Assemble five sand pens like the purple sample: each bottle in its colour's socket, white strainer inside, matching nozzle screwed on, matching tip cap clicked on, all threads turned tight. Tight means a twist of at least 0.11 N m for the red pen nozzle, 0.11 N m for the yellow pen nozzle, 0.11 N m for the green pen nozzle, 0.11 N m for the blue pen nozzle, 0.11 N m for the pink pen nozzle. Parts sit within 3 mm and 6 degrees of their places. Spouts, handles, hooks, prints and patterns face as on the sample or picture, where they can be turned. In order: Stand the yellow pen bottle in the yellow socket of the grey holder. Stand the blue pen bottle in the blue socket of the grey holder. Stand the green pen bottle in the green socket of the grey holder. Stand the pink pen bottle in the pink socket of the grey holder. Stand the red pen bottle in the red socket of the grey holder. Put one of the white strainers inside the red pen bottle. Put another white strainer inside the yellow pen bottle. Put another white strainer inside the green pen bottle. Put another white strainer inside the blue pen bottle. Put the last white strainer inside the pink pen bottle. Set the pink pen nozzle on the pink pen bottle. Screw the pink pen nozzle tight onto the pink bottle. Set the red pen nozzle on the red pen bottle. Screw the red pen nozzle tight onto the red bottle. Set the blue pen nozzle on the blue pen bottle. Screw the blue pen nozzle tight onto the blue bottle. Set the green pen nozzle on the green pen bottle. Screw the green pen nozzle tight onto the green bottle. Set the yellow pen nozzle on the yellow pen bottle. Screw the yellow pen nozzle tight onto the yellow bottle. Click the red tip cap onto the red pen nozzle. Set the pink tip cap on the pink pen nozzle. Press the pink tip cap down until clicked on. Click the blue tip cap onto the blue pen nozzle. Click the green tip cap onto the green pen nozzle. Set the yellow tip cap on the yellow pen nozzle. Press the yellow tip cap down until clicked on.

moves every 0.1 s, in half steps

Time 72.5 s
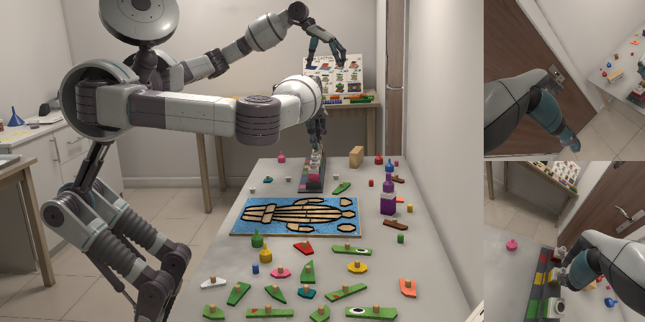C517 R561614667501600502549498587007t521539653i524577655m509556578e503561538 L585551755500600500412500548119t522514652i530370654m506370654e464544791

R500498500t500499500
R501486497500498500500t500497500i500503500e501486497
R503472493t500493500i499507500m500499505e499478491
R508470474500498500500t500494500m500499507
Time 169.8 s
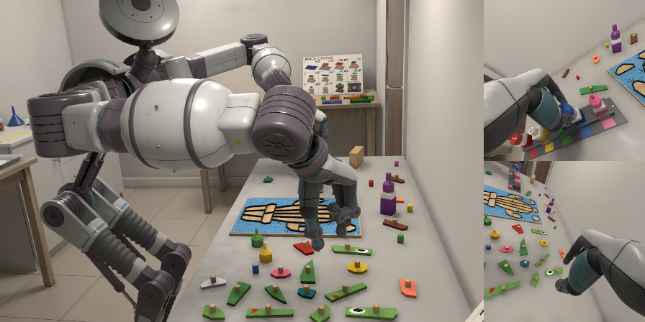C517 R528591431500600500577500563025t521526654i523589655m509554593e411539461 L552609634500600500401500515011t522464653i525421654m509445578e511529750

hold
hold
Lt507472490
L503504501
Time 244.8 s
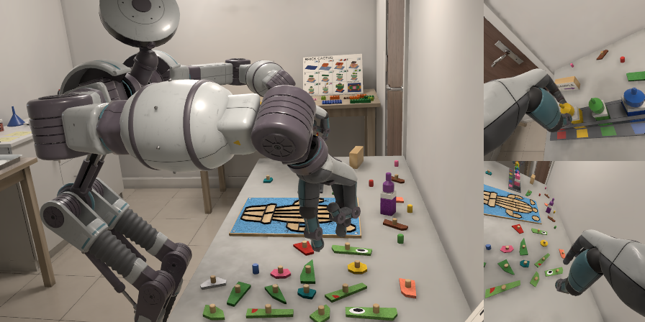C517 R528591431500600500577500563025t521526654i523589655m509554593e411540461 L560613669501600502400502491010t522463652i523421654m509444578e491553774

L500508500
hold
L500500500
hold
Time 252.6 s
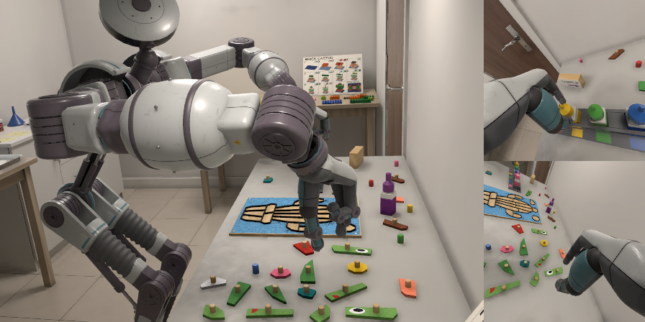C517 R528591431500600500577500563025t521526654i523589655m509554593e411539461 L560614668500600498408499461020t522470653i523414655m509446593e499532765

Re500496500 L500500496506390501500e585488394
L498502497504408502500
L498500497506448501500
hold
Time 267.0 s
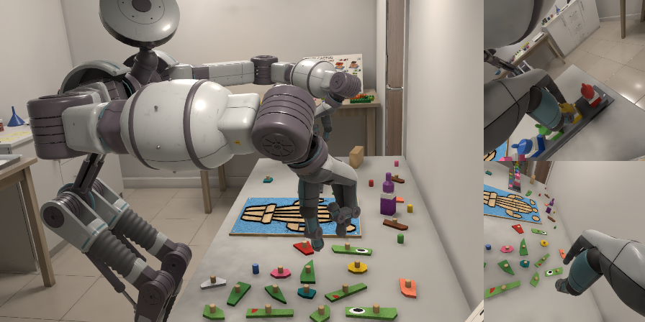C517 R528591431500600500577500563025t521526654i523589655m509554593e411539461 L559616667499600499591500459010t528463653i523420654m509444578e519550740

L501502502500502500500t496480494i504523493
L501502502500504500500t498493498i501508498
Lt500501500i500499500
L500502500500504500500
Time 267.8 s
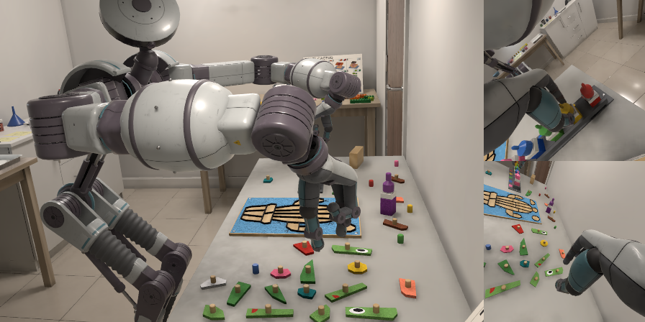C517 R528591431500600500577500563025t521526654i523589655m509554593e411539461 L559615667499600499590501457015t528466653i523417654m509444578e519549739

L506440491500494500500t494508500i499493500m500501507e503448493
L509442480500494500500t495505500i500496500m500499509e509450480
L522450463500486500500i500499500m500500508e514448466
L532462445500476500500t498500500m499500507e522466449
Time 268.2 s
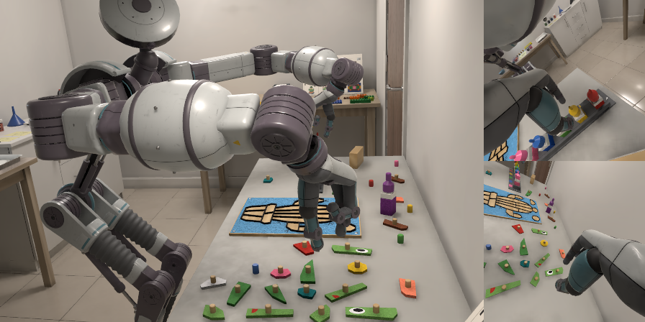C517 R528591431500600500577500563025t521526654i523589655m509554593e411540461 L562603663500600499593500462024t523473653i522411655m509445587e521539736

L545482428500458500500m499501505e528488436
L553498414500442500500e527508434
L559508405500432500500e525514433
L558516403500430500500m500500501e523518434
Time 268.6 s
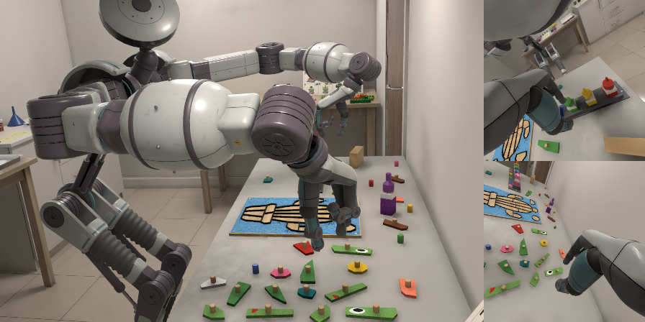C517 R528591431500600500577500563025t521526654i523589655m509554593e411539461 L570601649499600500600501491024t522473653i522412655m508446592e526538723

L558522403499428498500e522518437
L560524402499428498500e517518443
L558528403498428497500e515518448
L557534406496430498500e512522455
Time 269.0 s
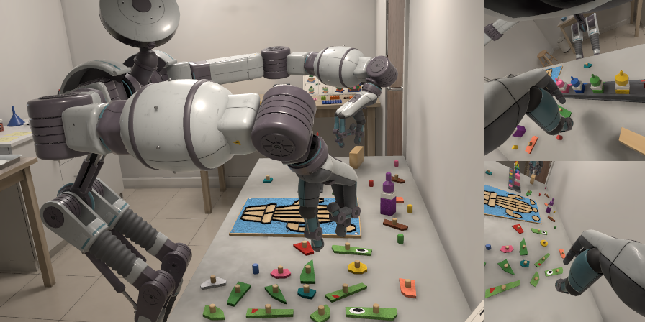C517 R528591431500600500577500563025t521526654i523589655m509554593e411540461 L584606628499600501589500545024t522473653i522412655m508446593e530542709

L553542414496432498500
L545552425498436497500
L536562440498448497500
L526568458498460497500e504532491
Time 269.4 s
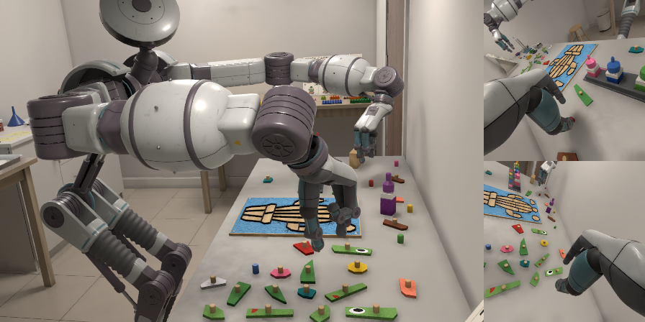C517 R528591431500600500577500563025t521526654i523589655m509554593e411539461 L593616612499600501562500578024t522473653i522412655m508446593e532547703

L516564476497476499500e500528496
L507552489
L501532497499496498500
hold
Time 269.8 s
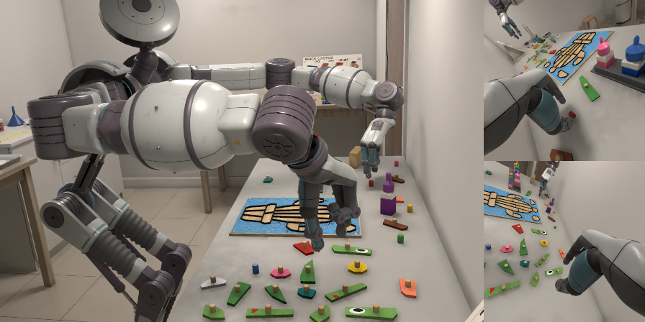C517 R528591431500600500577500563025t521526654i523589655m509554593e411540461 L595626609499600500553500585024t522473653i522412655m508446593e532552701

L499502503499500498500
hold
L500502500
L500508500t500497500i500503500
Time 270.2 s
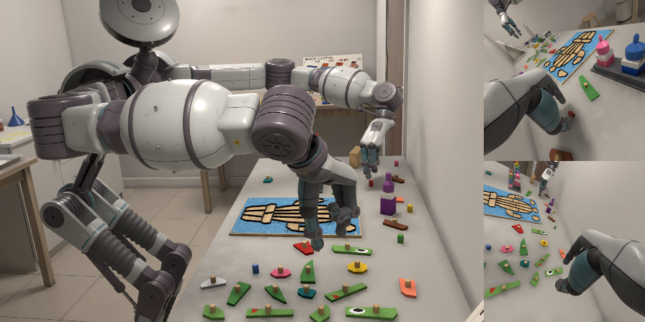C517 R528591431500600500577500563025t521526654i523589655m509554593e411540461 L595626609500600500553500585024t522473653i522412655m508446593e532553702

L500524500t500496500i500505500
L500536500t500496500
L500536500t499497500i500504500
L500526500t500501500i500501500
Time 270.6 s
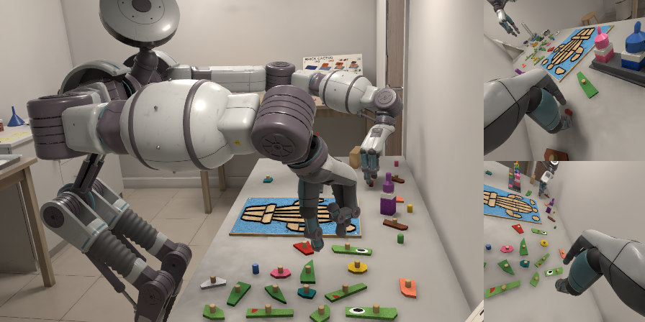C517 R528591431500600500577500563025t521526654i523589655m509554593e411540461 L595632609500600500554500584017t522468653i523416655m508446593e532556701

Lt500494499i501508498m500500499
Lt500500501i500501500m500499500
Lt500499500i500501500
Lt501491498i501509498m500500498
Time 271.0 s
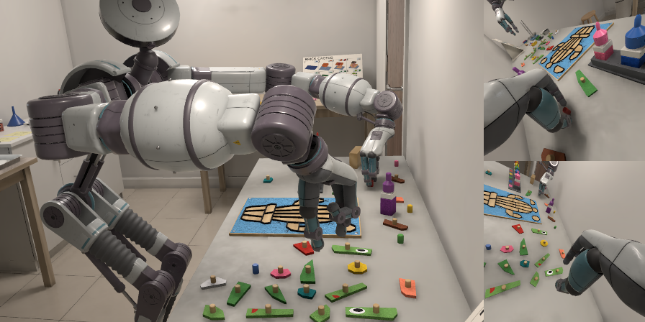C517 R528591431500600500577500563025t521526654i523589655m509554593e411540461 L595634609500600500553500584014t521467653i523419654m508445592e532557701

Lt500499500i500500501m500500501
L500502500t500497501i500501501m500500501
L500504500t499500501i500500501
Lt500497500i501505500
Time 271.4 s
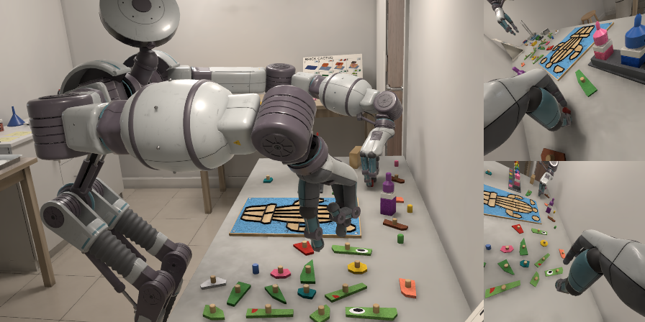C517 R528591431500600500577500563025t521526654i523589655m509554593e411540461 L595634609500600500553500585009t522463653i523422655m508446593e532557701

Lt500495500
Li500504500
Lt500496500i500504500
Lt500499500i500501500
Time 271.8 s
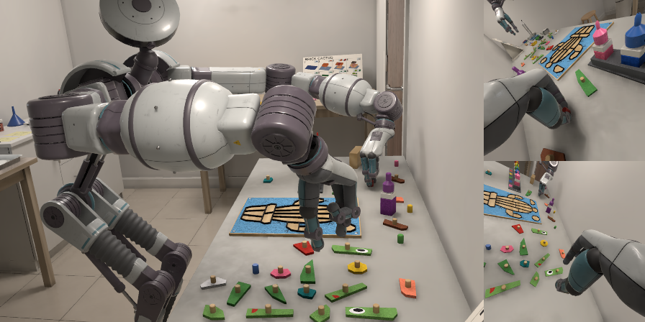C517 R528591431500600500577500563025t521526654i523589655m509554593e411540461 L595634609500600500553500585003t522459653i524426655m508445593e532557701

Lt500495498i501505498m500500499
Lt501490497i502509497m500501496
L500496500t501488496i502512496
L498478504m500500496e501480506
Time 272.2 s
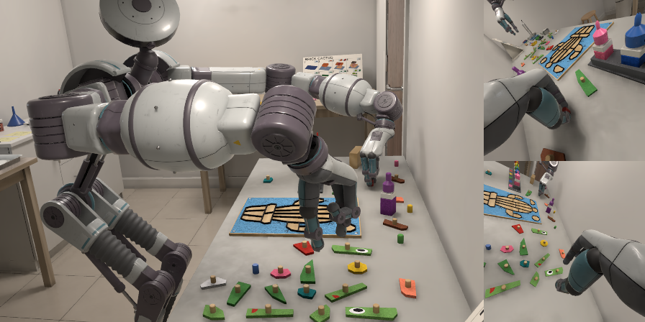C517 R528591431500600500577500563025t521526654i523589655m509554593e411540461 L595634609500600500553500585000t521458653i525428655m508446590e532557701

L496458512t501488497m500500496
L485446537500498500500t502489497m500500496
L474446565500494500500m500500496
L467446591500488500500m500500496e472462616
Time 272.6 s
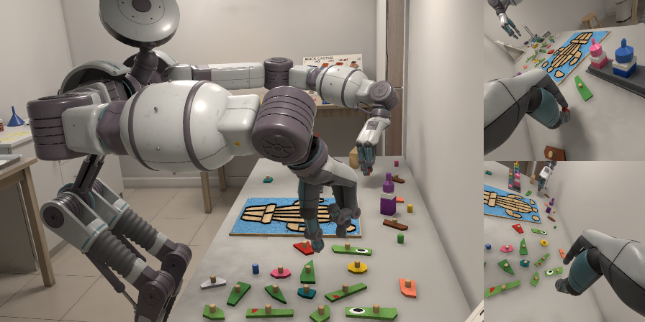C517 R528592431500600500577500563025t521526654i523589655m509554593e411540461 L592625615500600500552500585000t520457653i525428654m508446585e530551711

L461450604500486500500e461460627
L457454609500484500500t503489497m500500496e454462627
L455458610499484503500e444472626
L455458610499484503500e438476620
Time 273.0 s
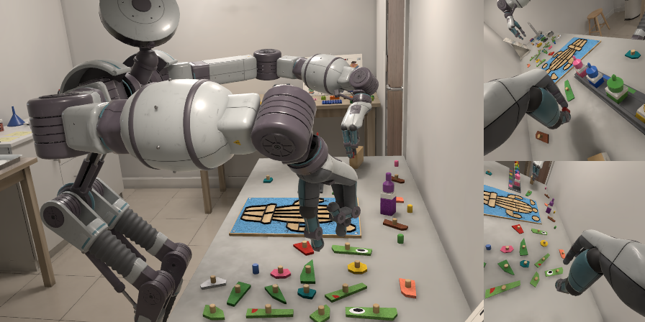C517 R528591431500600500577500563025t521526654i523589655m509554593e411539461 L584615636501600500542499591000t521457653i525428654m508446580e521544736

L456462612499484503500m500499498e434480614
L457462613501484502500
L457462613501484502500
Re500502500 L456462612501484502500e420490596
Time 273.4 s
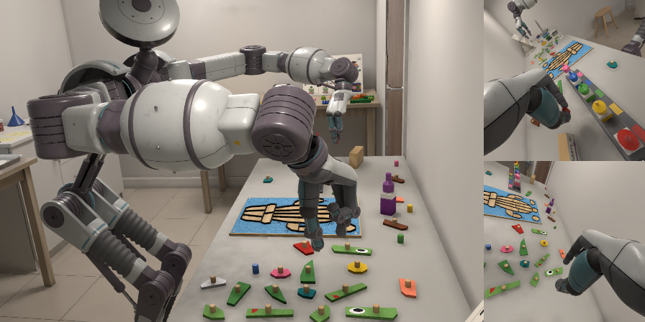C517 R528591431500600500577500563025t521526654i523589655m509554593e411539461 L576608656501600500533499594000t521457653i525428654m509445579e507540758

L457462609501484502500e417490591
L461466604501486502500e420490580
L463476593501490502500
L475484570
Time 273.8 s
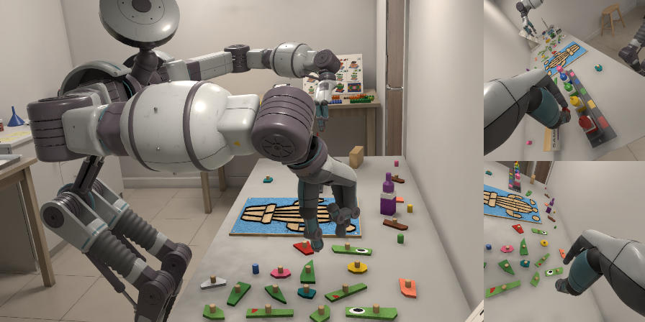C517 R528591431500600500577500563025t521526654i523589655m509554593e411540461 L567600679501600500522499597000t521457653i525428654m509445579e491539774

L483498545501498502500
L492504521
hold
hold
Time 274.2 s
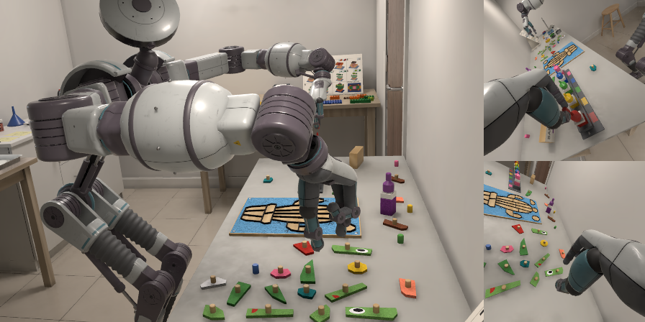C517 R528591431500600500577500563025t521526654i523589655m509554593e411540461 L564600685501600501522499598000t521457653i525428654m509445579e486540778

hold
hold
L498502501496500500500
L499508503488500503500
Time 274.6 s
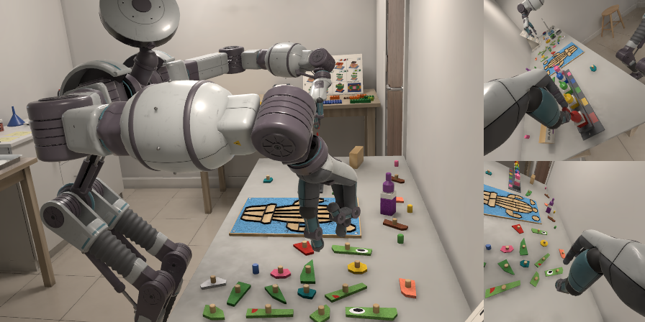C517 R528591431500600500577500563025t521526654i523589655m509554593e411540461 L564600685500600499522501598000t521457653i525428654m509445579e486540778

L498512504486500504500
L499512503489500502500
L498510501
L500510500
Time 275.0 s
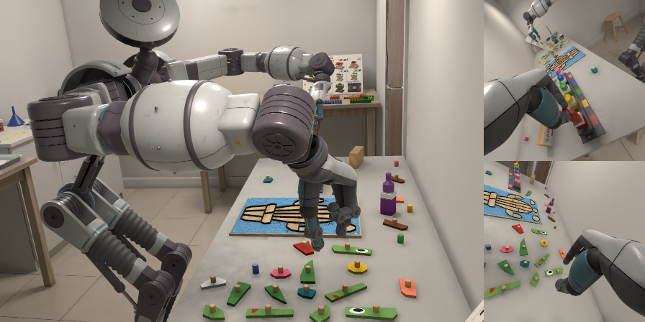C517 R528591431500600500577500563025t521526654i523589655m509554593e411540461 L564603686499600493522507597000t521457653i525428654m509445579e485542779

L500510500
L500510500t504489497
L500510500
L500512500
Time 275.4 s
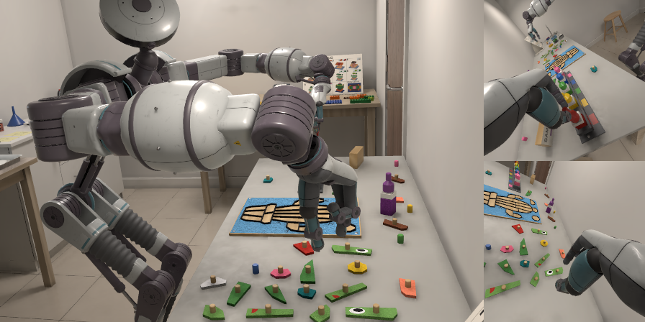C517 R528591431500600500577500563025t521526654i523589655m509554593e411540461 L564604686499600493522507597001t522457653i525428654m509445579e485543779

L500510500
hold
hold
hold
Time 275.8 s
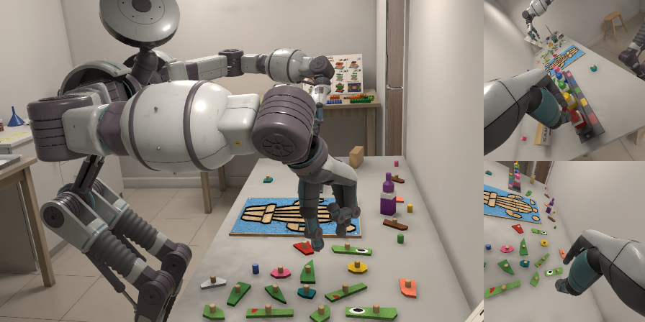C517 R528591431500600500577500563025t521526654i523589655m509554593e411540461 L564606686499600493522507597001t522457653i525428654m509445579e485544779

L500500500t502484495i502516495m500500501
L500504500t503474490i504525489
L500506500t504472489i505527488
L500508500t505471489i505528488
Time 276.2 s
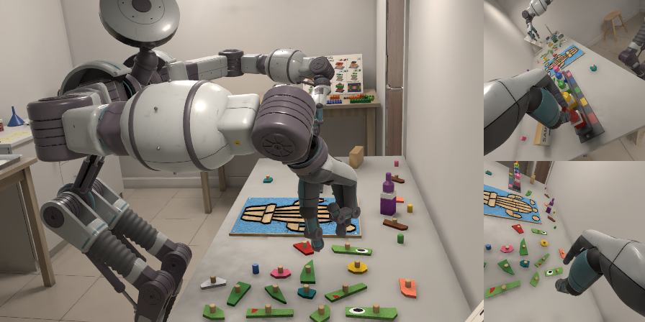C517 R528591431500600500577500563025t521526654i523589655m509554593e411540461 L564606686499600493522507597000t521457652i524429654m509445579e485544779

L500508500i505527488m500499499e500494500
L500510500
L500510500
L500512500
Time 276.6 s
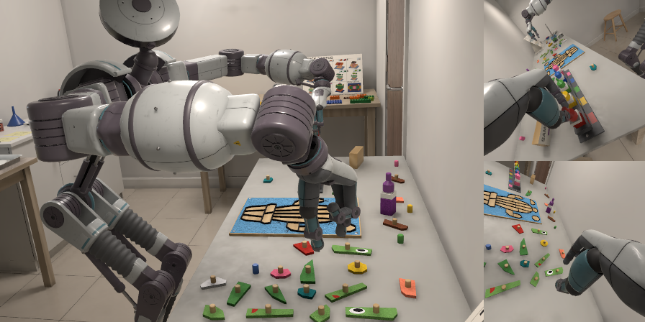C517 R528591431500600500577500563025t521526654i523589655m509554593e411540461 L564608685499600493522507597000t520456652i526429654m508444579e485543779

L500514500
L501518502
L501520502t509473489
L501522502
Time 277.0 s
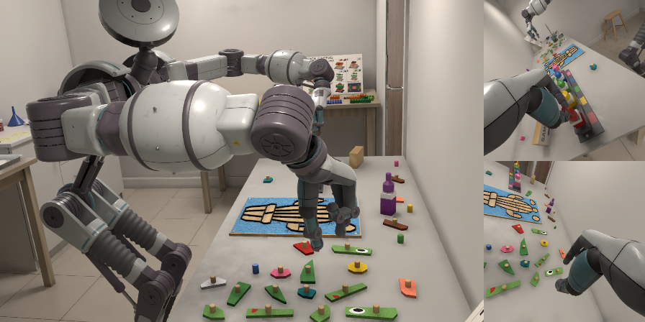C517 R528591431500600500577500563025t521526654i523589655m509554593e411540461 L564608685499600492522507597000t520455652i526429654m508444578e485544779

L503502501500500500500
Lt505473489
hold
hold
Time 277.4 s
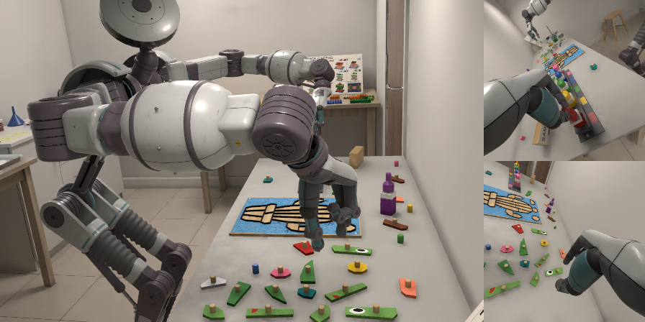C517 R528591431500600500577500563025t521526654i523589655m509554593e411540461 L564608685499600492521508597000t519455652i526429654m508444578e485544779

hold
hold
Lt506474490
L500502500500502500500t503487496i501513495
